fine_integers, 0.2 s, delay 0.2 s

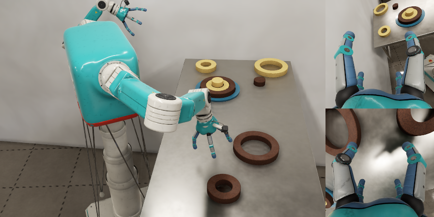R 318 -415 96, 21 -7 -97, -91 35 -22, 121, tips 0 -68 123, 67 0 124, 0 67 123, -67 0 124. L 292 449 290, 79 -28 -55, -14 -95 29, 126, tips 0 73 123, 73 0 123, 0 -73 123, -73 0 123. Base. Camera -131 -1313 962, 23 79 -57, 94 -33 -7
31830,-41518,9557,-16913,24686,-2709,12122,0,-6773,12342,6722,0,12373,0,6689,12348,-6710,0,12369,29223,44937,28982,25097,54,12744,12610,0,7273,12311,7281,0,12307,0,-7278,12309,-7278,0,12309,0,0,0

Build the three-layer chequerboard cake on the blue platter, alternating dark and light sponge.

29833,-51172,8534,-16615,25707,-3339,12610,0,-7236,12342,7302,0,12281,0,7308,12259,-7293,0,12277,29275,44935,28967,25103,57,12737,12610,0,7274,12311,7282,0,12307,0,-7282,12307,-7282,0,12307,-48,0,0
